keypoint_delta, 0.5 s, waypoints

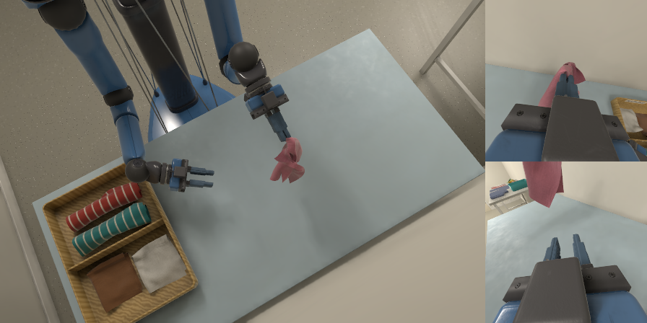R -155 1138 317, 97 26 -6, -6 0 -100, 28. L 68 886 359, 45 38 -81, -87 0 -49, 2. Base. Camera 1318, -4 95 31, 100 4 0

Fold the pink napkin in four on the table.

R500500500501500500501499500 L501500500503500503495500498 B500501500
